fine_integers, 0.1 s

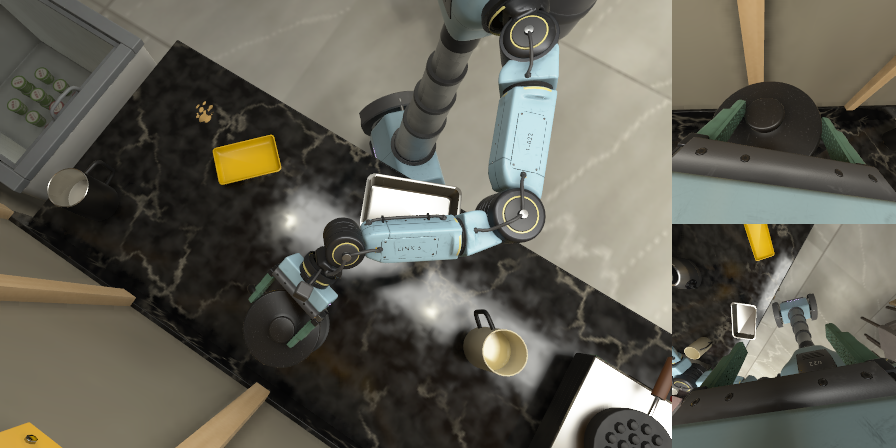R 349 68 702, 0 0 -100, 0 -100 0, 110. L 590 621 387, 74 47 -48, 51 -86 -4, 102. Camera 467 641 1199, -4 -21 -98, -98 21 -1
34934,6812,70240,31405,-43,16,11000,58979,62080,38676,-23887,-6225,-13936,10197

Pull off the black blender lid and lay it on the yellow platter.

34987,6844,70233,31401,-42,10,11000,59156,61555,40445,-23820,-5836,-13591,9200
